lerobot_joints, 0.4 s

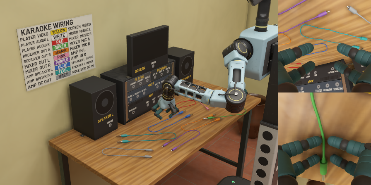R joints 54 73 -112 116 46 -48 42, 266 -309 -4, 1 0 -100, 93 36 1, 8, tips 19 -12 113, 19 12 113, -19 17 112, -19 -16 112. L joints -45 43 51 115 71 -86 -131, 299 500 180, 27 -15 -95, 47 88 -1, 35, tips 19 27 114, 19 -25 114, -19 -25 114, -19 25 114. Torso joints 815. Base. Camera -622 1734 1015, 60 -68 -41, -75 -66 -1
{"right_j1.pos": 54.3, "right_j2.pos": 73.2, "right_j3.pos": -112.4, "right_j4.pos": 116.3, "right_j5.pos": 46.0, "right_j6.pos": -47.8, "right_j7.pos": 41.7, "right_grip.pos": 7, "right_thumb_x.pos": 18.6, "right_thumb_y.pos": -12.0, "right_thumb_z.pos": 112.5, "right_index_x.pos": 18.6, "right_index_y.pos": 12.4, "right_index_z.pos": 112.6, "right_middle_x.pos": -18.6, "right_middle_y.pos": 16.9, "right_middle_z.pos": 112.4, "right_ring_x.pos": -18.6, "right_ring_y.pos": -16.3, "right_ring_z.pos": 112.3, "left_j1.pos": -44.6, "left_j2.pos": 42.6, "left_j3.pos": 50.5, "left_j4.pos": 115.2, "left_j5.pos": 70.9, "left_j6.pos": -85.7, "left_j7.pos": -130.6, "left_grip.pos": 32, "left_thumb_x.pos": 18.6, "left_thumb_y.pos": 26.6, "left_thumb_z.pos": 113.9, "left_index_x.pos": 18.6, "left_index_y.pos": -24.8, "left_index_z.pos": 114.2, "left_middle_x.pos": -18.6, "left_middle_y.pos": -24.8, "left_middle_z.pos": 114.2, "left_ring_x.pos": -18.6, "left_ring_y.pos": 25.4, "left_ring_z.pos": 114.2, "t1.pos": 814.6, "forward.pos": 0.0, "left.pos": 0.0, "turn_left.pos": 0.0}

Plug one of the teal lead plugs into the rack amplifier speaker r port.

{"right_j1.pos": 59.8, "right_j2.pos": 82.0, "right_j3.pos": -110.5, "right_j4.pos": 120.4, "right_j5.pos": 52.8, "right_j6.pos": -51.7, "right_j7.pos": 22.9, "right_grip.pos": 57, "right_thumb_x.pos": 18.6, "right_thumb_y.pos": -43.2, "right_thumb_z.pos": 119.3, "right_index_x.pos": 18.6, "right_index_y.pos": 42.4, "right_index_z.pos": 119.2, "right_middle_x.pos": -18.6, "right_middle_y.pos": 36.9, "right_middle_z.pos": 119.7, "right_ring_x.pos": -18.6, "right_ring_y.pos": -37.7, "right_ring_z.pos": 119.6, "left_j1.pos": -33.3, "left_j2.pos": 48.0, "left_j3.pos": 33.8, "left_j4.pos": 109.0, "left_j5.pos": 54.7, "left_j6.pos": -86.5, "left_j7.pos": -82.0, "left_grip.pos": 27, "left_thumb_x.pos": 18.6, "left_thumb_y.pos": 22.5, "left_thumb_z.pos": 109.1, "left_index_x.pos": 18.6, "left_index_y.pos": -21.1, "left_index_z.pos": 109.0, "left_middle_x.pos": -18.6, "left_middle_y.pos": -21.1, "left_middle_z.pos": 108.9, "left_ring_x.pos": -18.6, "left_ring_y.pos": 21.1, "left_ring_z.pos": 108.9, "t1.pos": 814.3, "forward.pos": 0.0, "left.pos": 0.1, "turn_left.pos": 0.0}
